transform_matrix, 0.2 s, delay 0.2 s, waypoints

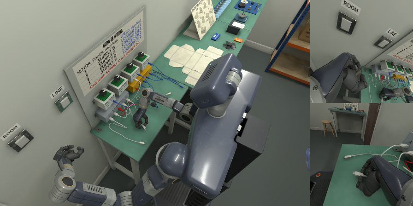R 411 -82 17, -44 18 -88, 38 92 0, 2, tips 18 34 106, 18 57 108, 7 44 66, -10 41 58, -21 40 53. L 496 315 371, 8 -87 -48, -94 -23 26, 11, tips 17 -28 106, 17 -66 108, 7 -43 74, -10 -40 66, -21 -39 60. Base. Camera 30 464 1216, 28 -51 -81, -86 -51 2
right matrix: -0.810 0.384 -0.443 0.411 0.337 0.923 0.184 -0.082 0.479 0.000 -0.878 0.017; gripper: 0.002; thumb: 0.018 0.034 0.106; index: 0.018 0.057 0.108; middle: 0.007 0.044 0.066; ring: -0.010 0.041 0.058; little: -0.021 0.040 0.053
left matrix: 0.335 -0.938 0.084 0.496 -0.431 -0.233 -0.872 0.315 0.838 0.256 -0.483 0.371; gripper: 0.011; thumb: 0.017 -0.028 0.106; index: 0.017 -0.066 0.108; middle: 0.007 -0.043 0.074; ring: -0.010 -0.040 0.066; little: -0.021 -0.039 0.060
base: 0.000 0.000 0.000

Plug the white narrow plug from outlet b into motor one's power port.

right matrix: -0.741 0.537 -0.403 0.415 0.469 0.843 0.263 -0.049 0.481 0.006 -0.877 0.069; gripper: 0.000; thumb: 0.018 0.039 0.104; index: 0.019 0.051 0.105; middle: 0.007 0.045 0.063; ring: -0.010 0.040 0.058; little: -0.021 0.041 0.051
left matrix: 0.340 -0.936 0.091 0.496 -0.433 -0.241 -0.869 0.314 0.835 0.256 -0.487 0.371; gripper: 0.012
